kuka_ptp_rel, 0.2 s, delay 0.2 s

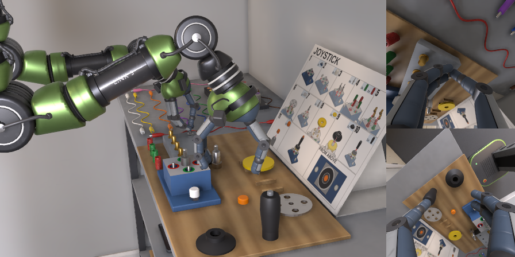R joints 4 4 110 -15 -81 -156, 519 -279 181, -7 3 -100, -86 50 7, 76, tips 0 -47 146, 12 46 147, -12 46 147. L joints 0 -4 95 -16 -44 -141, 549 223 65, 22 -14 -96, 87 47 13, 0, tips 0 7 145, 12 -4 145, -12 -9 147. Torso joints 776. Base. Camera 272 -1111 601, 20 91 -37, 97 -23 -6

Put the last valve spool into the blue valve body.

R: GRIP(76.9)
L: PTP_REL {A1 -0.05, A2 -0.15, A3 1.38, A4 0.27, A5 -1.19, A6 -0.39}
